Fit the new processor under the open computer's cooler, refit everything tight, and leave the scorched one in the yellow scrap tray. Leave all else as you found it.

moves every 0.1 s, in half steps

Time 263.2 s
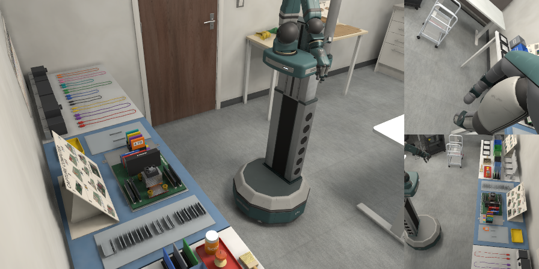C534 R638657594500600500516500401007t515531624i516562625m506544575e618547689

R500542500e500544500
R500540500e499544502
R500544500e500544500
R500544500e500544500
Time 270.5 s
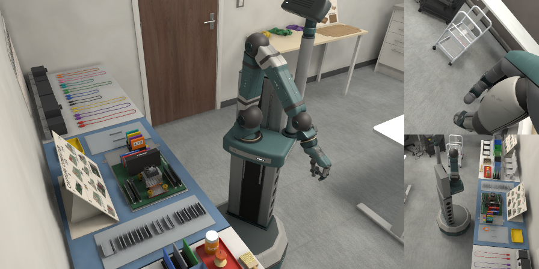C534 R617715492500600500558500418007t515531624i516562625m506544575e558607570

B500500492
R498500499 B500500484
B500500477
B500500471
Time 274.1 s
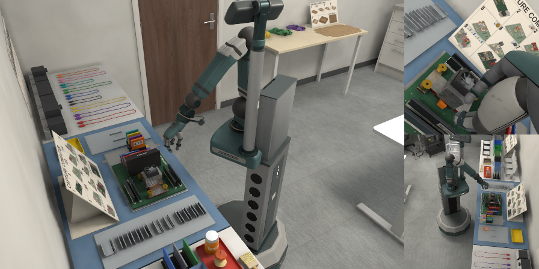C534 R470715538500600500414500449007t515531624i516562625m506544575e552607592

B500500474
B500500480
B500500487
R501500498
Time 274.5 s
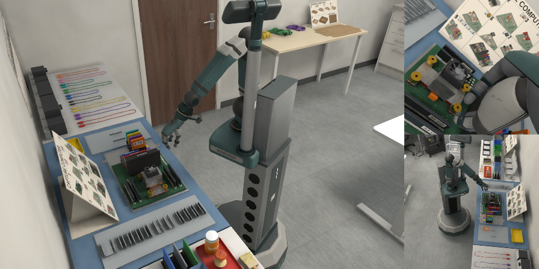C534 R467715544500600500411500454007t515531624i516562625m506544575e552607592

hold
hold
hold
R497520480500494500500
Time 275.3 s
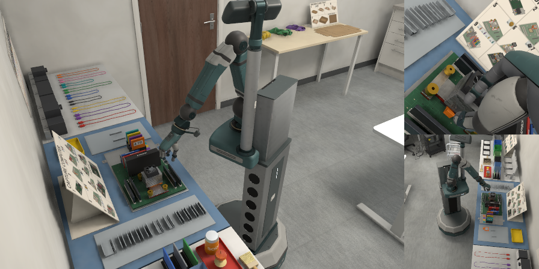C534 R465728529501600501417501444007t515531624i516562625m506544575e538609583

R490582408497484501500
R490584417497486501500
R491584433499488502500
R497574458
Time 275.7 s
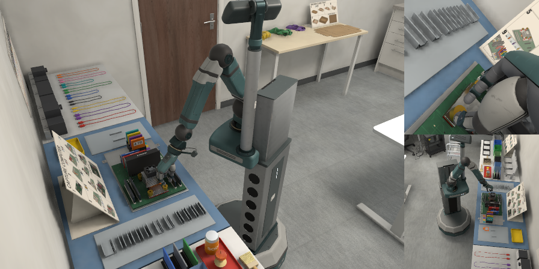C534 R462745514500600501423501437007t515531624i516562625m506544575e521617568

R501558481497498501500
R498532493
R495510496
R485500505500504500500
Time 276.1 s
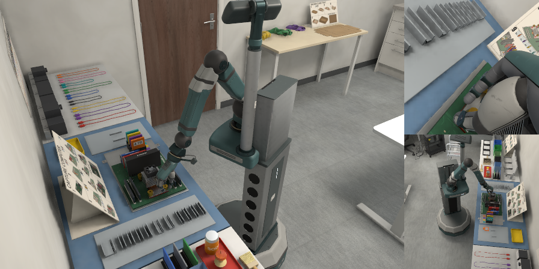C534 R461751513500600500423500437007t515531624i516562625m506544575e516622562

R477500517500506500500
R472502524500508500500
R470500523500508500500t496503499
R477500515
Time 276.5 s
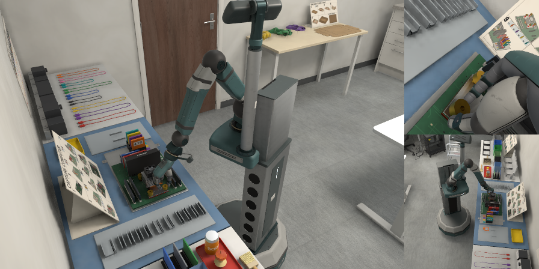C534 R457751517501600500419501441014t518524626i516562625m506544575e514622564

R487498506499502502500t494510498
Rt497511498
Rt499511498
R496498499
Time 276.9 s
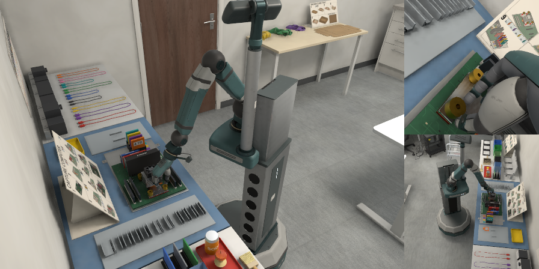C534 R456751518500600500419500441008t511530625i516562625m506544575e513623564

R497498497t502509498
R502498501t503508498
R514496509t504507498
R524496511t505506499
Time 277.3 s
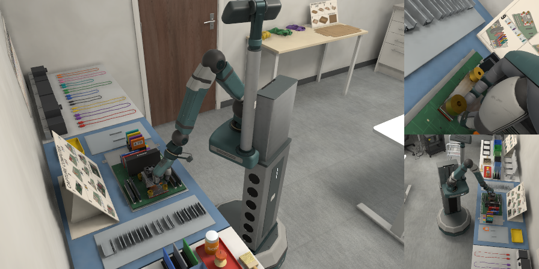C534 R457751519500600500419500441002t512535623i516562625m506544575e514622564

R530498500500496500500t505503499
R531500486500492500500t505501500
R533500476500490500500t504500500i501495499
R527500474501492498500t503499500i501490498
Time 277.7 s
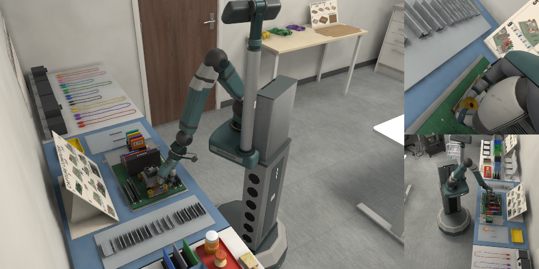C534 R463751516499600500422499437006t517536623i514570627m506544575e516621564

R507500477t501498501i502488498
R485500484t498496501i501490498
R472500500500504500500t498496501i500498500
R470500517500508500500i499502501
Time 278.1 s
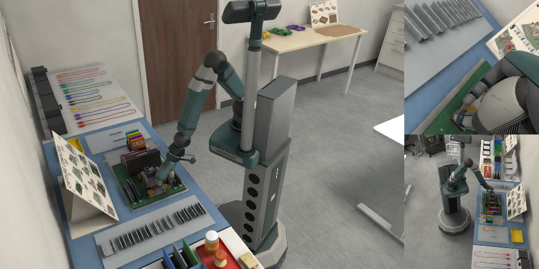C534 R460751514500600500422501438005t519531624i516559625m506543575e515622563

R471500525500508500500
R476500525499506502500t494502500i500502500
R493500523499504502500t492506499
R514498514t494508499
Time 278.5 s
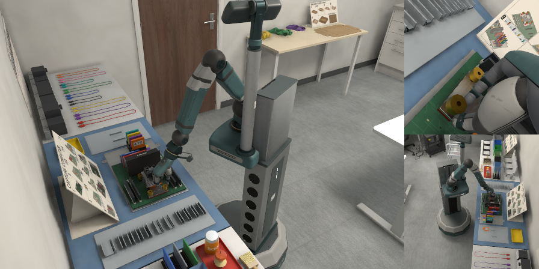C534 R457751519500600500419500441008t514530625i516562625m506544575e514622565

R528498500500496500500t497506498
R531500486500492500500t501501500
R533502476500490500500t502499500
R527502474500492500500i501491499
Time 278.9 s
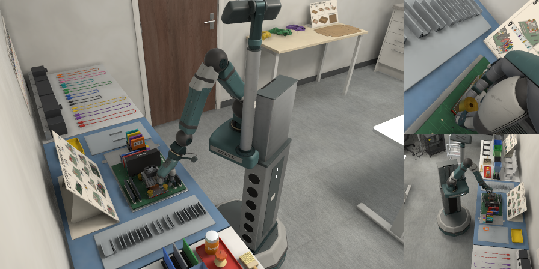C534 R463751516500600500422499437010t514532624i515569627m506544575e516621564

R507500477i501489498
R485498484i501490498
R475498499501504498500t501500500i500498499
R471500515500508500500i500502500
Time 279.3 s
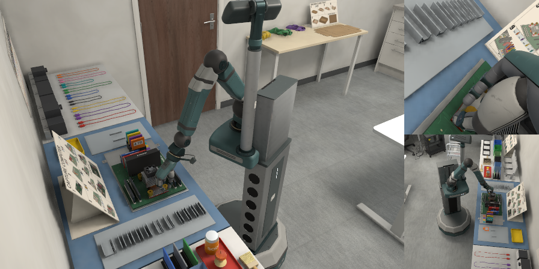C534 R460750514500600500422500438007t518530625i516559625m506543575e516622563

R471500525500508500500
R476500525500508500500t495503499
R493500523t494507499
R513500516499500502500t495509498
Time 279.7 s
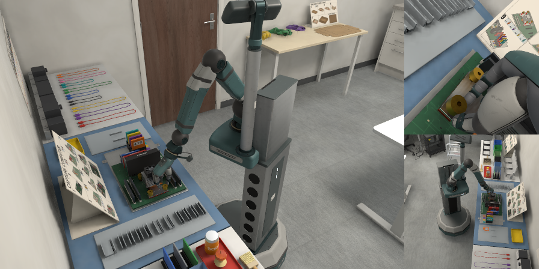C534 R457750519501600500419500442008t515530625i516561625m506544575e514622565

R528500500499494502500t497507498
R531500486500492500500t500501499
R532502478501490498500t502498501
R526502476501492498500i501494499
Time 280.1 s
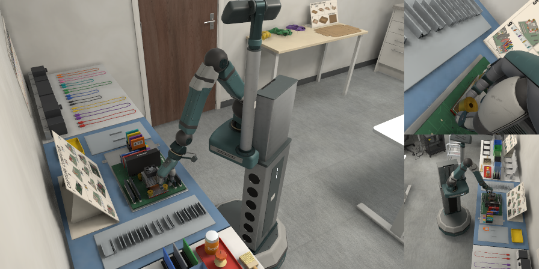C534 R462750516500600500422500437010t514532624i515569626m506544575e516621564

R507500477t502505499i502487497m500500499
R487498484t502513496i503482495m500500497
R475500499500504500500t500499500i500499500m499500500
R471500515500508500500m500500501
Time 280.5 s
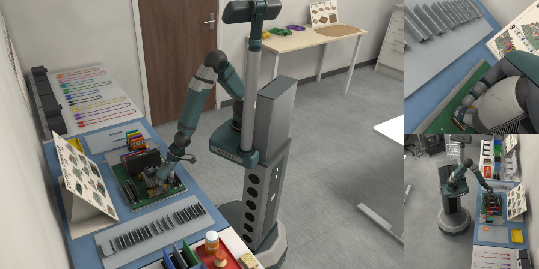C534 R460750514500600500422500438000t520535623i517557624m506543573e516622563

R467500524500508500500t497493502i498508503
R475502527500508500500t492496501
R495502526t489502499
R515500516499500502500t491507498
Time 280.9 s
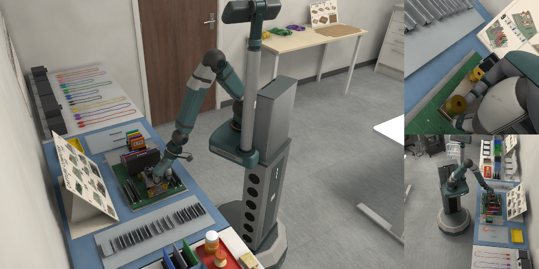C534 R457750519501600500419500441010t514528625i515563626m506544574e514622565

R528498500499496502500t497505499
R529500485500492500500t501503500
R533502476500490500500t503501500i501495498
R527502474501492498500t503500500i501491498
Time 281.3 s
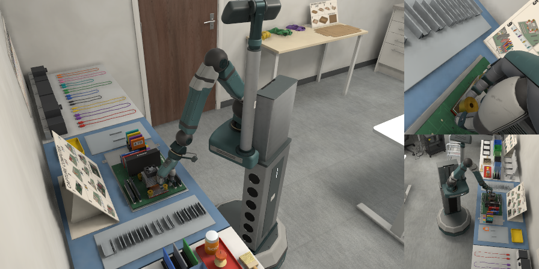C534 R463750516499600500422499437010t514531624i514569627m506544574e516621564

R507500477i502489497
R484498485i501490498
R472500500500504500500i500498500
R471500515500506500500i499502501
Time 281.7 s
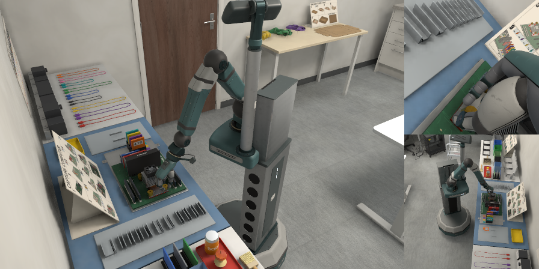C534 R460750514501600500421501438007t518530625i516559625m506544574e516622563

R472500524499508502500
R478500526499508502500i500502500
R495500524t494507499i500501500
R513500516500500500500t495509498
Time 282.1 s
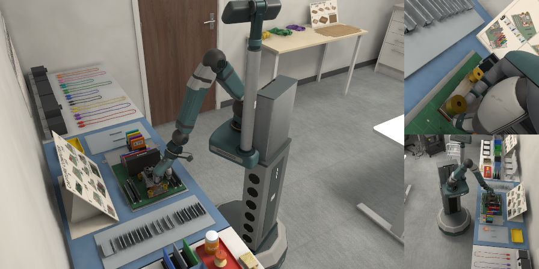C534 R458750519500600500419500441008t515529625i516562625m506544574e514622565

R528500500500496500500t498507498
R529500485500492500500t501501500
R533502476500490500500
R527502474501492498500i501491499
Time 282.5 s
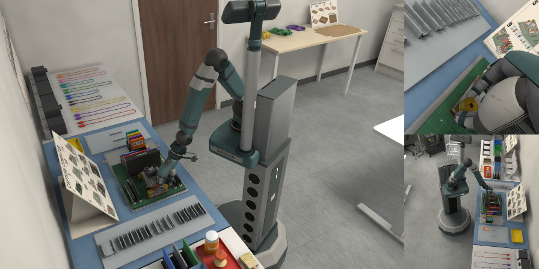C534 R463750516500600500422500437009t514532624i514569627m506544574e517621564

R507500477t501499500i502489498
R484498485i501490498
R474500501500504500500i500499499
R471500515500506500500i499502500
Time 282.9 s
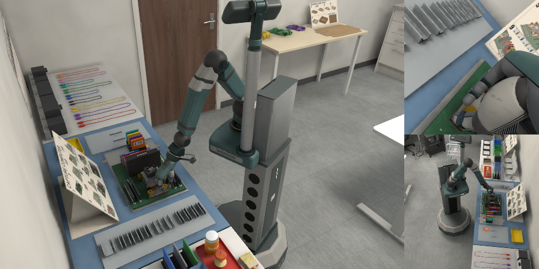C534 R460750514500600500422501438007t518530625i516559625m506544574e516622563

R470500523499508502500
R476500525499508502500t495503500i500502501
R495500524t494507499
R515500516500500500500t495509498
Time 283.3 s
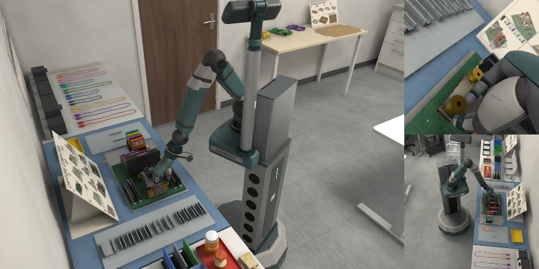C534 R457750519500600500419500441008t514530625i516562626m506544574e514622565

R528500500500496500500t498507498
R529500485500492500500t501501500
R533502476500490500500
R527502474500492500500i501491498
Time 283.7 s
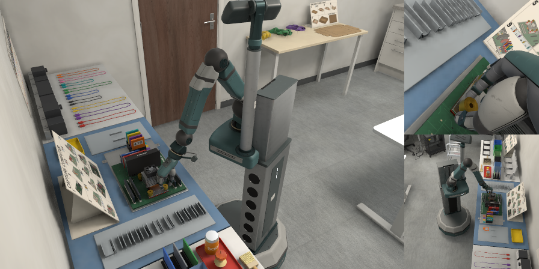C534 R463750516499600500422499437009t515532624i515569627m506544574e517621564

R507500477t501499500i501489497
R485498484501500498500i501490497
R475500499501504498500i500498500
R471500515500508500500i500502501
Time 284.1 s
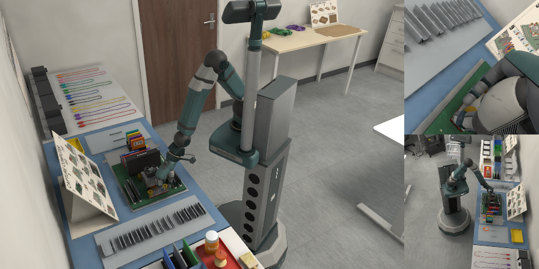C534 R460750514501600500422501438006t518530625i516559625m506544574e516622563

R471500525499508502500
R472502524499506502500t495503499i500502500
R480502514500504500500t493507499
Rt495509498
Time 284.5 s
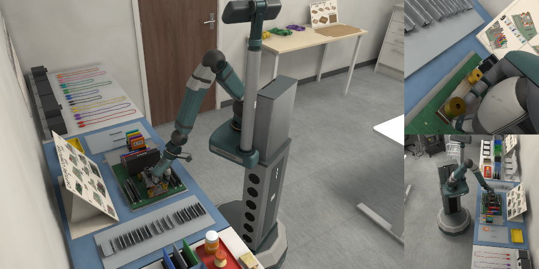C534 R456750518501600500419501441011t514526625i516562625m506544574e514622564

Rt498509498
Rt500509498
R502498501
R514498508t502507499
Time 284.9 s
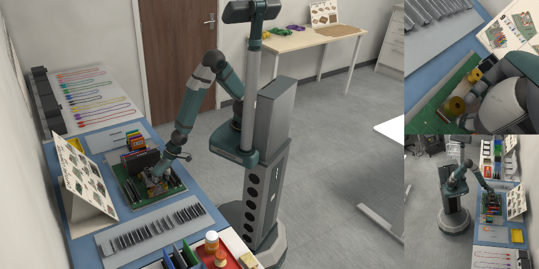C534 R456750518500600500419500441006t512532624i516562625m506544574e514622565

R524498509499498502500t503506499
R529500498500496500500
R529500485500492500500t503501500
R533502476500490500500
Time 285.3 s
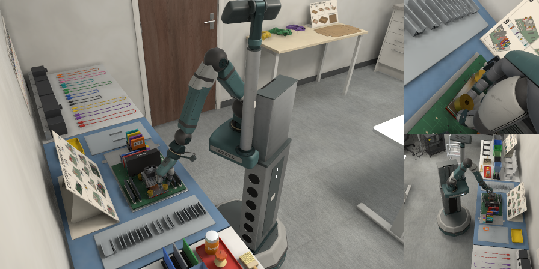C534 R461750517499600500421499439007t514535624i514570626m506544574e516621565

R527502474501492498500t503500500i501491499
R507502477501496498500t501499500i501489498
R484500485t500497501i501491499
R474500501500504500500t499496501i500499500
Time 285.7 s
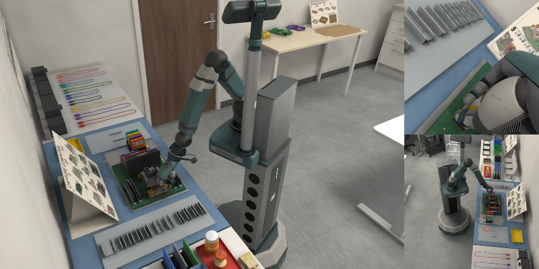C534 R461750513500600500423500437003t516533624i516559625m506544574e516622563

R471500515500508500500i500502500
R472500524500510500500
R476500525500508500500t494502499
R493500525t493506498
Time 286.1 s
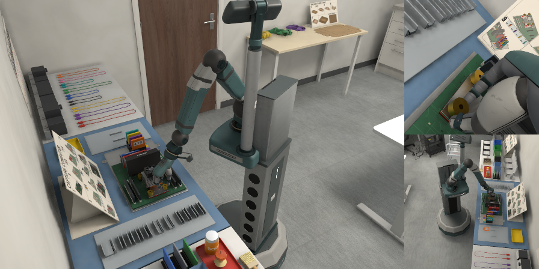C534 R457750518501600500419501441012t516526625i516561625m506544574e514622564

R513498516499500502500t494508498
R528498500499496502500t497506498
R532500484500492500500t501501500
R533502476500490500500
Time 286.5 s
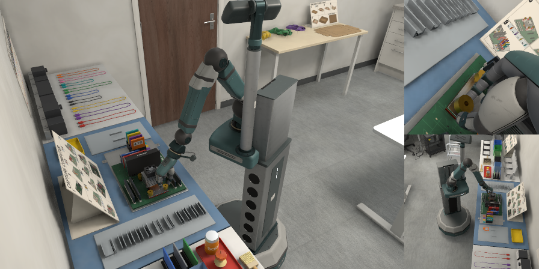C534 R461750517500600500421499439009t513532624i515569626m506544574e516621565

R526504476501492498500i501493499
R506502479t502499501i501491499
R484500485i500493499
R475500499500504500500i500499500
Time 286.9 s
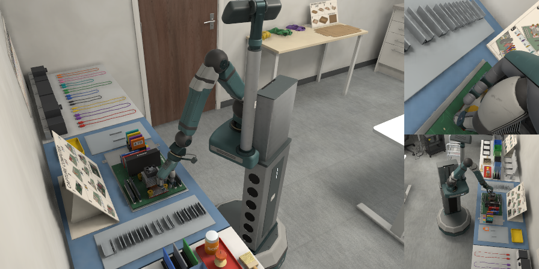C534 R461750513500600500422500437006t515531625i516560625m506544574e516621563

R471500515500506500500i500502500
R469500525500508500500
R476500525499508502500t497504498
R496500522t497507498
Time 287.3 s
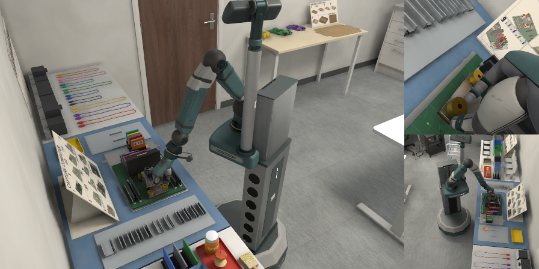C534 R457750518500600500419500441010t515527625i516562625m506544574e514622564

R516500515500500500500t498508498
R528500500500496500500t499506499
R531500486500492500500t500501500
R532502478500490500500t501499501
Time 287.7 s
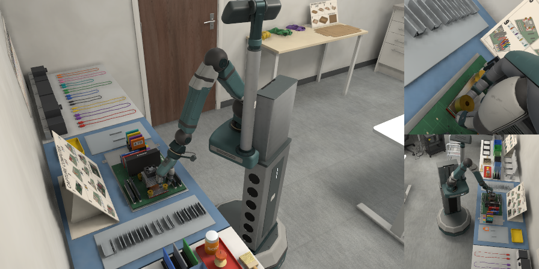C534 R461750517499600500421499439009t514533624i515569626m506544574e516621565

R526504476501492498500i501492499
R507504477i501490498
R482504487500500500500i500493499
R467502507500506500500i500499500
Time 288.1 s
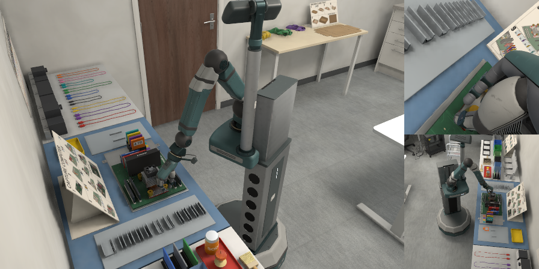C534 R461751513500600500422500437005t515532625i516560625m506544574e516622563

R473500522500508500500i499502501
R490500520t499501499
R502502511t497504498i500501500
Rt497505498
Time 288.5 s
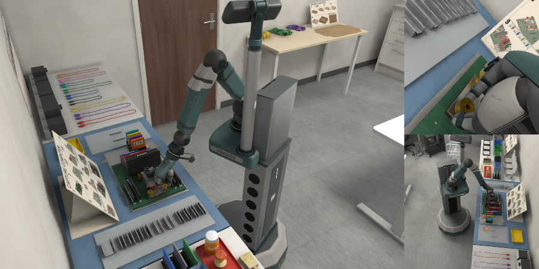C534 R459751517500600500420500439010t516529625i515564626m506544574e515622564

R503500503t497505499
Rt498504499
Rt499504499i500497499
Ri500496499
R498498499i500495498
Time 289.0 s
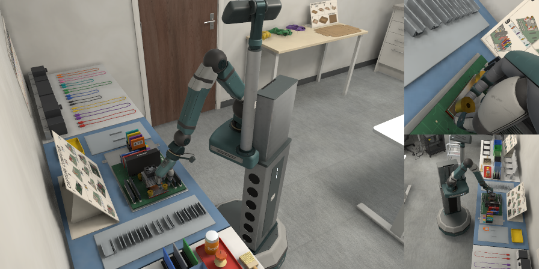C534 R460751517500600500420500439009t515531624i515565626m506544574e515622564

R498492499t499504499
R498486499i501494498
R500480500t500505499
R500474500
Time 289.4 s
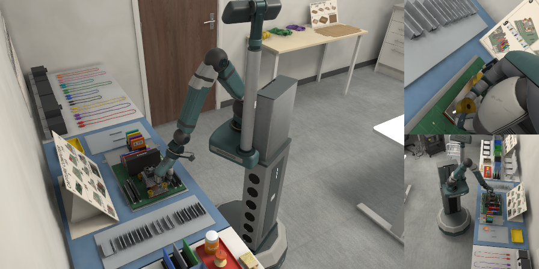C534 R459748517500600500420500439009t514530624i515564625m506544574e517620565

R502476501t501506499i500494499
hold
R500496500t502506499i501493499
hold
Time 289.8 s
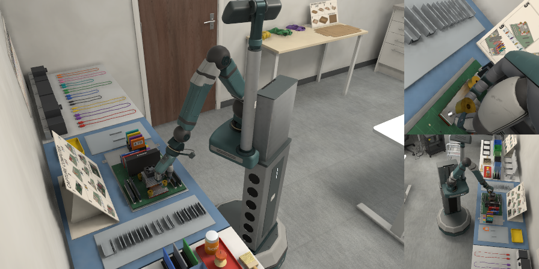C534 R459745517500600500420500439009t514530625i515564626m506544574e519619567

Rt502507499
Ri501493499
Rt501507499
R509494493500498500500i501493498m500500499
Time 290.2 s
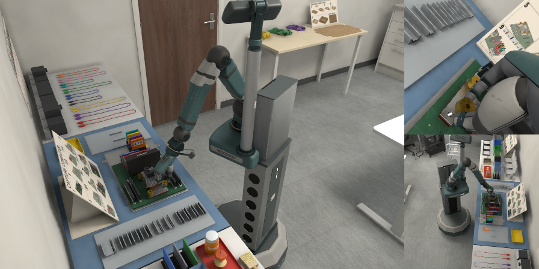C534 R459745517500600500420500439009t515530625i515564626m506544574e518619567

R523486479500492500500t500509497i501490497m500500497
R545490459500486500500
R565506441500480500500t501510497m500500497
R575522432500476500500m500500497
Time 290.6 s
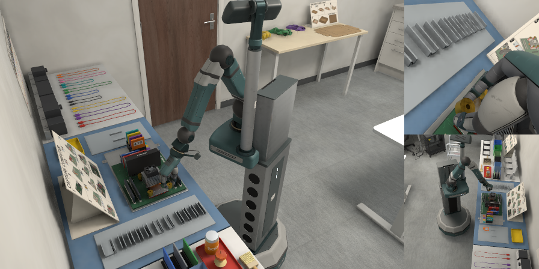C534 R467744509500600500426500432009t515530625i515563626m507544571e522618565

R575532430500476500500m500500497
R560540443500482500500
R539548465498490499500m500500497
R519546484498496499500
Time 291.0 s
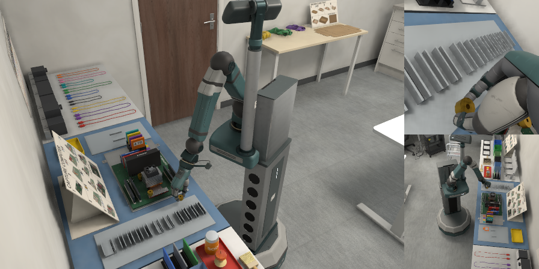C534 R479752499500600500436500423009t515530625i515563626m507544568e522622556

R507536494
R503520497m500500497
hold
hold
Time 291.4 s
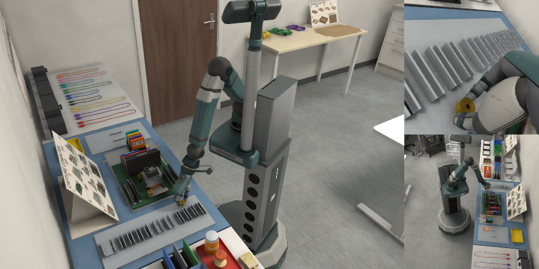C534 R479757498500600500436500423009t515530625i515563626m507544565e519625552

Rt501509498m500500498
Rt500504499i500496499m500500499
Rt500499500i500501500m500500501
Rt500498500i500502500
Rt500496500i500504500
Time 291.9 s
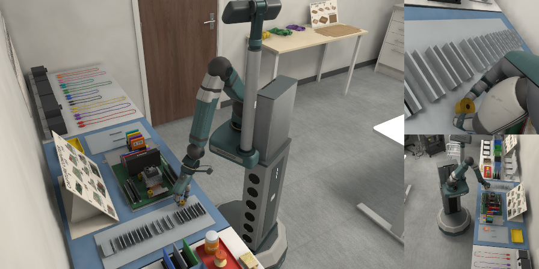C534 R480757498500600500436500423011t515528625i515565626m507544565e519625552

Rt500494500i500507500m500500502
Ri500505500m500499505
Rt500498500m500500504
Rm499500506
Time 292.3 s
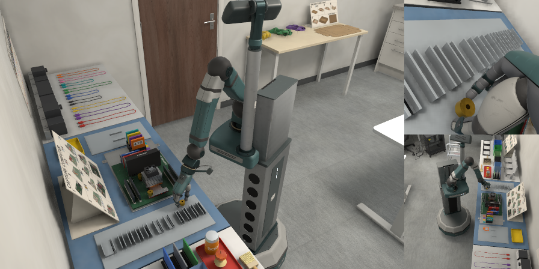C534 R480757498500600500436500423019t515523625i515570626m507543568e519625552

Ri500499500m499500502
Rm500500502
R500494500m500500502
R500482500
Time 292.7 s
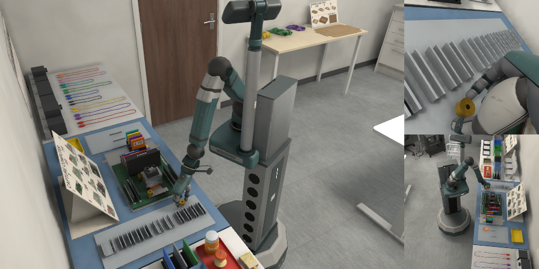C534 R480757498500600500436500423018t515523625i515570626m506543572e520625553

R500466500m500500502
R499450502m500500502
R499456502
hold
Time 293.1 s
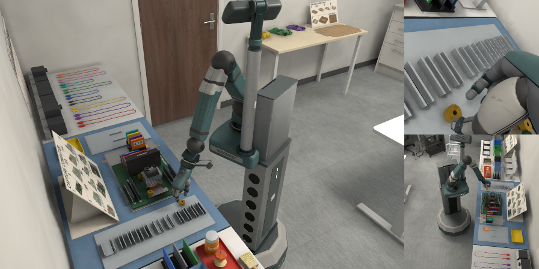C534 R479749498500600499436499423018t515523625i515570626m506543574e524620558

R500496500
hold
Rt500502500i500497500
R489490507500502500500t500506500i500493500
